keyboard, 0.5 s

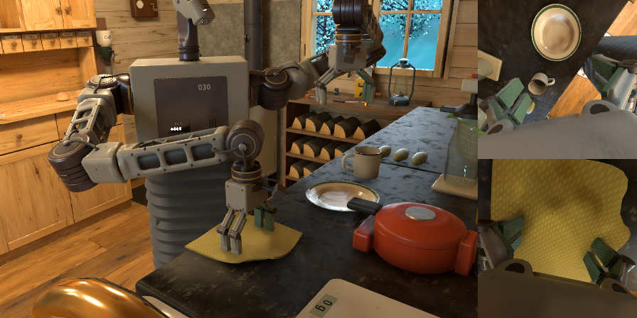R 9 476 799, 1 100 0, -61 1 -79, 111. L 270 230 1059, 0 100 0, -99 0 -12, 112. Camera 1383, -1 34 94, 100 3 0

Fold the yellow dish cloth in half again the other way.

R> a3 f4 s7 x1
